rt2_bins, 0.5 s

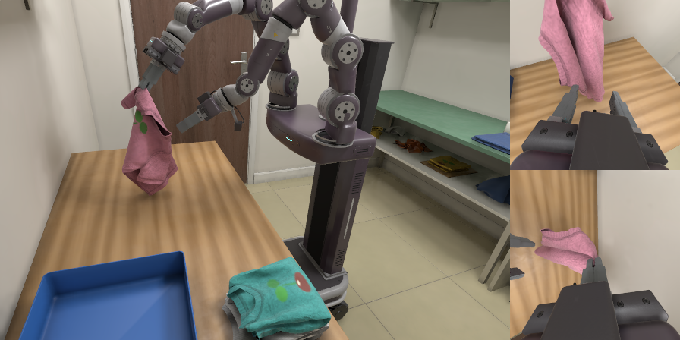R 604 39 1133, 60 14 -79, 77 14 62, 3. L 500 53 1017, 76 -30 -58, -46 -87 -16, 60. Base. Camera 649 942 1326, -35 -82 -45, -93 37 5

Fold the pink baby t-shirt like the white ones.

0 128 128 128 128 128 128 247 136 137 104 72 132 167 93 128 128 128
